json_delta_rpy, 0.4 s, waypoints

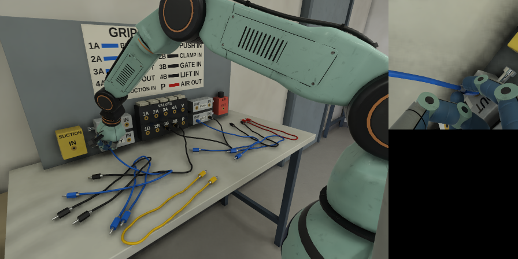R 690 204 52, 45 0 -89, 89 0 45, 27, tips 0 28 99, 13 15 147, -12 13 146. Base. Camera -57 398 413, 72 -59 -37, -63 -77 -1

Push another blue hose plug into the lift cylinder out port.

{"arm": {"position": {"x": 1.6, "y": 0.2, "z": 0.7}, "rotation": {"roll": 0.0, "pitch": -0.1, "yaw": 0.0}, "grip": 0.24, "thumb": {"thumb_x": 0.0, "thumb_y": 1.0, "thumb_z": 2.0}, "index": {"index_x": 4.8, "index_y": -1.5, "index_z": 0.7}, "middle": {"middle_x": -8.0, "middle_y": 0.3, "middle_z": 2.4}}}
